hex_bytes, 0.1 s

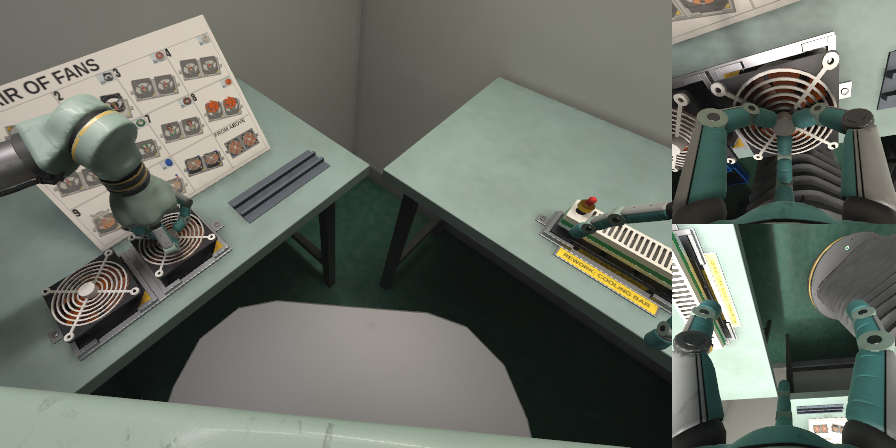R 377 347 170, 0 100 0, -99 0 -15, 142, tips 0 -82 147, 71 41 147, -71 41 147. L -307 496 318, -1 100 -1, 48 2 88, 20, tips 0 18 131, 15 -8 132, -15 -8 132. Base. Camera 543, 0 82 58, 100 0 0

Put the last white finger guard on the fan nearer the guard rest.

8008008008008008000008008008008008008008008008007FC80080B800800800DE480084982A86F7BC84178E7C0840800800800
